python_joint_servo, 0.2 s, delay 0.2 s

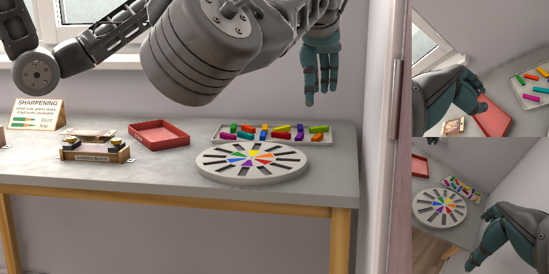R joints -48 31 32 144 49 -65 -9, 300 -353 217, 0 0 -100, 96 29 0, 96, tips 15 -12 123, 21 106 124, 4 106 125, -13 107 122. L joints 9 -1 -33 113 -31 -104 56, 471 97 206, -1 1 -100, -81 -58 0, 22, tips 15 -29 124, 24 -65 126, 6 -66 125, -10 -40 66. Torso joints 531. Base. Camera -571 -748 428, 77 57 -30, 59 -81 -4
right.servo_j([-0.833, 0.533, 0.553, 2.511, 0.859, -1.137, -0.155])
right.gripper.move(0.096)
right.move_thumb(0.015, -0.012, 0.123)
right.move_index(0.021, 0.106, 0.124)
right.move_middle(0.004, 0.106, 0.125)
right.move_ring(-0.013, 0.107, 0.122)
left.servo_j([0.158, -0.019, -0.570, 1.964, -0.544, -1.815, 0.977])
left.gripper.move(0.022)
left.move_thumb(0.015, -0.029, 0.124)
left.move_index(0.024, -0.065, 0.126)
left.move_middle(0.006, -0.066, 0.125)
left.move_ring(-0.010, -0.040, 0.066)
torso.move(0.531)
base.move(0.000, 0.000, 0.000)

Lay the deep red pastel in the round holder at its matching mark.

right.servo_j([-0.831, 0.535, 0.552, 2.510, 0.857, -1.139, -0.154])
left.servo_j([0.158, -0.019, -0.569, 1.964, -0.543, -1.814, 0.978])
left.move_thumb(0.015, -0.028, 0.124)
left.move_middle(0.006, -0.066, 0.126)
base.move(0.031, 0.012, -0.246)
